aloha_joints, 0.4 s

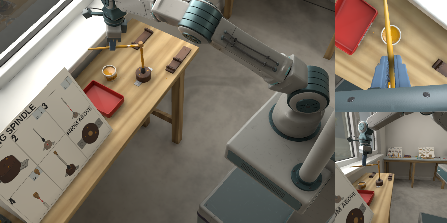R joints -32 55 -35 65 38 63 126, 712 187 176, 10 11 -99, 76 -65 0, 9. Torso joints 516. Base. Camera -137 807 1276, 38 -41 -83, -74 -67 -1
[-0.552, 0.969, -0.604, 1.130, 0.655, 1.099, 2.191, 0.08, 0.516, 0.000, 0.000, 0.000]

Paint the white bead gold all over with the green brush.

[-0.561, 0.959, -0.603, 1.147, 0.656, 1.090, 2.191, 0.00, 0.516, 0.000, 0.000, -0.001]
